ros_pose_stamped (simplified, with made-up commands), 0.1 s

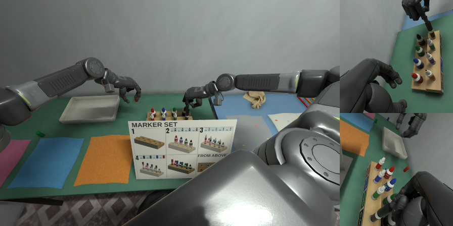R 388 -341 167, 8 14 -99, 74 66 15, 0, tips 21 44 80, 17 48 124, 6 44 75, -10 41 66, -22 39 60. L 533 -105 224, 0 0 -100, -14 99 0, 30, tips 15 -24 124, 24 -70 126, 7 -69 126, -10 -40 66, -21 -39 59. Base. Head -30 52. Camera 57 -41 680, 53 -31 -79, -50 -87 0
right_pose: {position: {x: 0.3876, y: -0.3409, z: 0.1671}, orientation: {x: 0.408, y: 0.910, z: 0.079, w: 0.010}}
right_gripper: {position: 0.0000}
right_thumb: {thumb_x: 0.0214, thumb_y: 0.0441, thumb_z: 0.0804}
right_index: {index_x: 0.0172, index_y: 0.0476, index_z: 0.1244}
right_middle: {middle_x: 0.0057, middle_y: 0.0436, middle_z: 0.0748}
right_ring: {ring_x: -0.0100, ring_y: 0.0406, ring_z: 0.0659}
right_little: {little_x: -0.0224, little_y: 0.0393, little_z: 0.0600}
left_pose: {position: {x: 0.5329, y: -0.1054, z: 0.2236}, orientation: {x: 0.071, y: -0.997, z: -0.001, w: 0.002}}
left_gripper: {position: 0.0304}
left_thumb: {thumb_x: 0.0152, thumb_y: -0.0240, thumb_z: 0.1239}
left_index: {index_x: 0.0238, index_y: -0.0696, index_z: 0.1259}
left_middle: {middle_x: 0.0066, middle_y: -0.0692, middle_z: 0.1257}
left_ring: {ring_x: -0.0096, ring_y: -0.0398, ring_z: 0.0659}
left_little: {little_x: -0.0214, little_y: -0.0387, little_z: 0.0592}
base: {forward: 0.0000, left: 0.0000, turn_left: 0.000}
head: {pan: -0.523, tilt: 0.907}

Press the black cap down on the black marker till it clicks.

right_pose: {position: {x: 0.3891, y: -0.3395, z: 0.1657}, orientation: {x: 0.395, y: 0.914, z: 0.097, w: 0.015}}
right_thumb: {thumb_x: 0.0220, thumb_y: 0.0441, thumb_z: 0.0808}
right_index: {index_x: 0.0169, index_y: 0.0475, index_z: 0.1248}
right_middle: {middle_x: 0.0057, middle_y: 0.0436, middle_z: 0.0747}
right_ring: {ring_x: -0.0100, ring_y: 0.0406, ring_z: 0.0658}
right_little: {little_x: -0.0224, little_y: 0.0393, little_z: 0.0599}
left_pose: {position: {x: 0.5332, y: -0.1056, z: 0.2234}, orientation: {x: 0.071, y: -0.997, z: -0.001, w: 0.002}}
left_gripper: {position: 0.0307}
left_thumb: {thumb_x: 0.0151, thumb_y: -0.0238, thumb_z: 0.1239}
left_little: {little_x: -0.0212, little_y: -0.0386, little_z: 0.0591}
base: {forward: 0.0001, left: 0.0001, turn_left: 0.000}
